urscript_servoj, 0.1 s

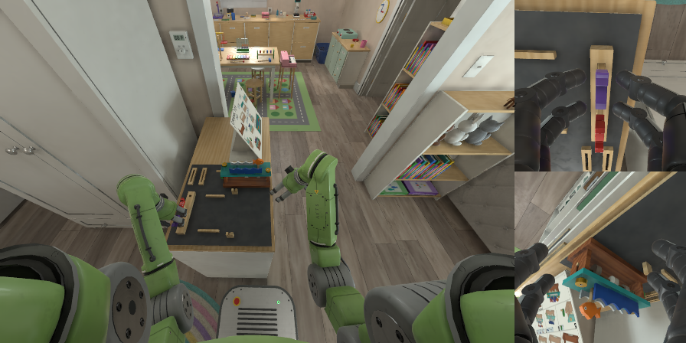R joints -6 -14 48 99 136 143 0, 505 -108 163, 34 24 -91, -71 70 -8, 100, tips 18 -58 147, 18 58 147, -18 58 147, -18 -58 147. L joints 26 -41 76 83 65 -150 -53, 380 322 108, 8 0 -100, -1 100 0, 28, tips 18 22 147, 18 -22 146, -18 -22 146, -18 22 147. Torso joints 726. Base. Camera 119 -9 747, 62 2 -78, 2 -100 -1
servoj([-0.1104, -0.2406, 0.8442, 1.7253, 2.3692, 2.5023, -0.0006]) # right
rq_move(53) # right
set_thumb([0.018, -0.058, 0.147]) # right
set_index([0.018, 0.058, 0.147]) # right
set_middle([-0.018, 0.058, 0.147]) # right
set_ring([-0.018, -0.058, 0.147]) # right
servoj([0.4612, -0.7199, 1.3197, 1.4572, 1.1266, -2.6105, -0.9296]) # left
rq_move(198) # left
set_thumb([0.018, 0.022, 0.147]) # left
set_index([0.018, -0.022, 0.146]) # left
set_middle([-0.018, -0.022, 0.146]) # left
set_ring([-0.018, 0.022, 0.147]) # left
set_torso([0.726])
set_base([0.000, 0.000, 0.0000])

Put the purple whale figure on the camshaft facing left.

servoj([-0.1101, -0.2445, 0.8534, 1.7205, 2.3684, 2.5040, -0.0013]) # right
rq_move(52) # right
set_thumb([0.018, -0.057, 0.147]) # right
set_index([0.018, 0.059, 0.147]) # right
servoj([0.4621, -0.7250, 1.3011, 1.4536, 1.0660, -2.5367, -0.9917]) # left
rq_move(199) # left
set_thumb([0.018, 0.023, 0.146]) # left
set_ring([-0.018, 0.021, 0.147]) # left
set_torso([0.725])
